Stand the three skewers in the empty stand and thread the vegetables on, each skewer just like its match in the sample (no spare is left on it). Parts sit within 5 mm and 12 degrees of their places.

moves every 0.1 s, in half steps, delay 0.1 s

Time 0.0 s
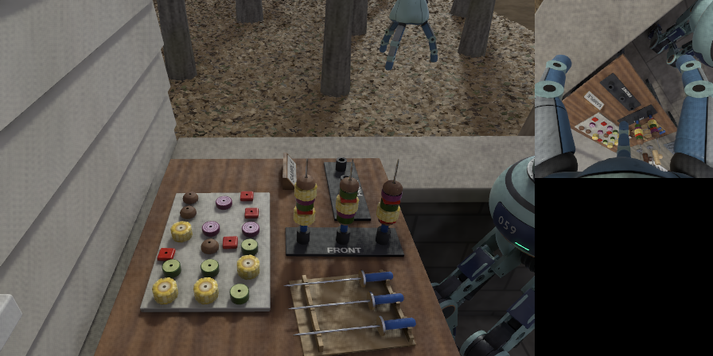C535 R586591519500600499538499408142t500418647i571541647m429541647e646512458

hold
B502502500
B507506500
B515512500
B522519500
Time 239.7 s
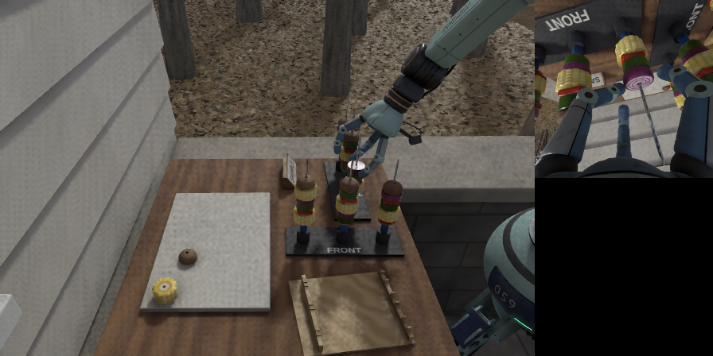C535 R547630456448585493443460429053t500493646i551530646m467519647e612514408

Ri503502500
Ri503501500
Ri502501500
hold
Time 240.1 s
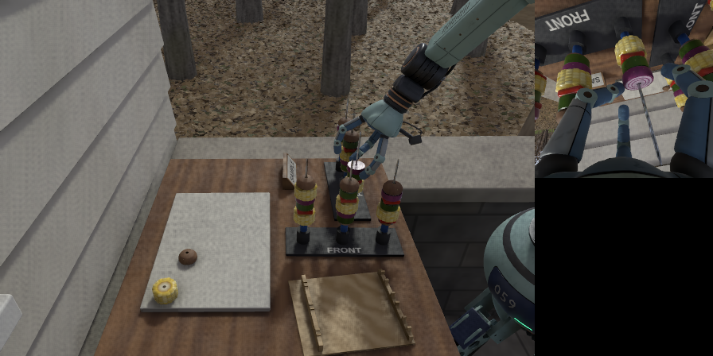C535 R547630456448585493443460429056t500492647i554532646m467519647e612514408

hold
R520498504
R539494508
R539486510
R521480507
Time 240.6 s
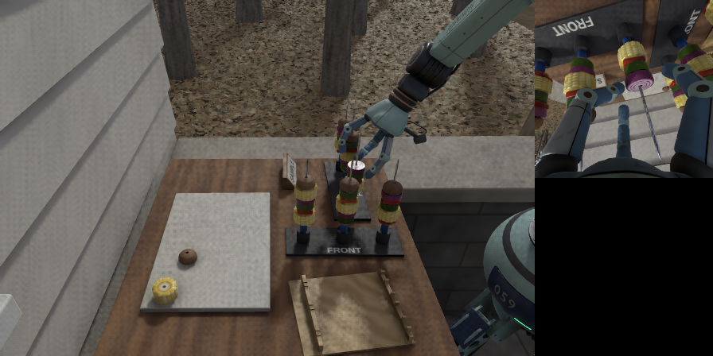C535 R551630457448585493443459429056t500492647i555532646m467519647e614514408

R478468495
R437454487
R410446480
R395442475
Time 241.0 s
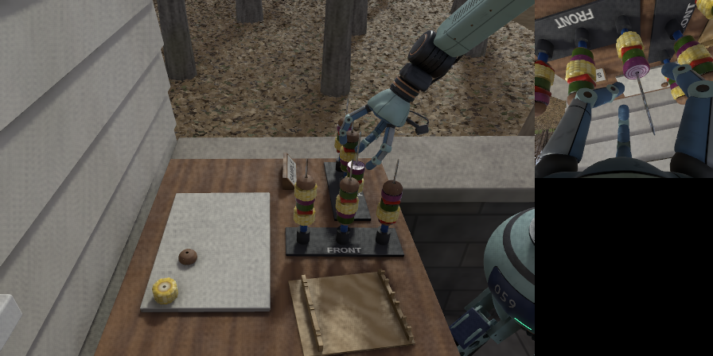C535 R545621456448585493443460429056t500492647i555532646m467519647e616513404

R389442473
R388448471497502501500
R386458464
R384470455
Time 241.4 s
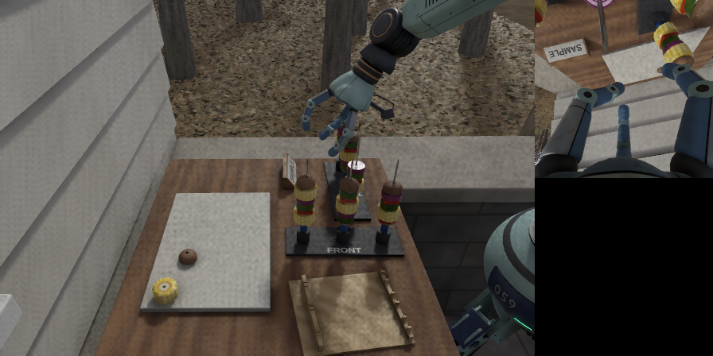C535 R524611451449586493442460429056t500492647i555532646m467519647e612514403

R385484447
R386498441
R391514434497500501500
R396526430
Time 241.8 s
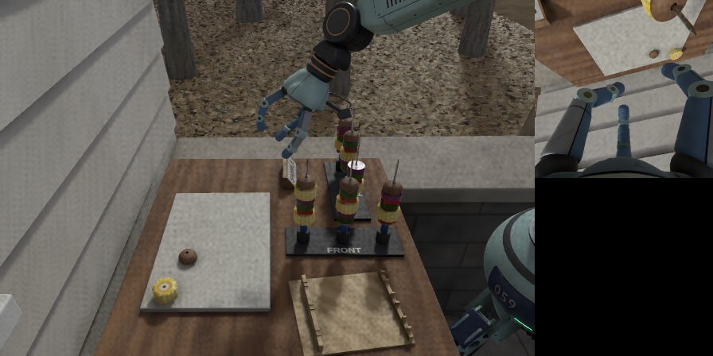C535 R496607438449586493442460429056t500492647i555532646m467519647e598520404

R404538426
R408548425
R413556422497500501500
R420562422
